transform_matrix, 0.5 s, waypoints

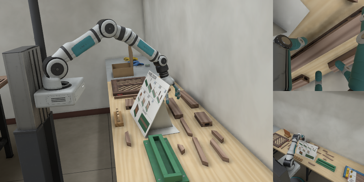R 692 287 79, 22 0 -98, 97 6 22, 88, tips 0 -53 147, 113 -36 129, 30 42 146, -30 42 147, -113 -37 129. Base. Camera 507 -1491 644, -2 96 -27, 100 0 -8
matrix: -0.063 0.974 0.216 0.692 0.998 0.064 0.001 0.287 -0.013 0.216 -0.976 0.079; gripper: 0.088; thumb: 0.000 -0.053 0.147; index: 0.113 -0.036 0.129; middle: 0.030 0.042 0.146; ring: -0.030 0.042 0.147; little: -0.113 -0.037 0.129
base: 0.000 0.000 0.000

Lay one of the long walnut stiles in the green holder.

matrix: -0.057 0.974 0.219 0.701 0.998 0.056 0.009 0.318 -0.003 0.219 -0.976 0.046; gripper: 0.071; thumb: 0.000 -0.042 0.146; index: 0.112 -0.036 0.130; middle: 0.026 0.035 0.146; ring: -0.025 0.034 0.146; little: -0.112 -0.037 0.130
